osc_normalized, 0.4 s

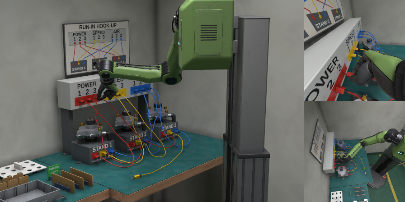R 440 -560 267, 52 -35 -78, -71 -68 -17, 1, tips 16 35 124, 16 56 125, 6 45 63, -10 43 56. Base. Camera 329 1687 733, -6 -98 -21, -100 6 -1

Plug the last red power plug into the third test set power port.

[0.011, -0.012, -0.002, 0.000, 0.000, 0.000, 0.99, -0.007, -0.092, 0.051, -0.022, 0.093, 0.060, 0.000, 0.003, -0.006, 0.000, 0.008, -0.004, 0.000, 0.000, 0.000]
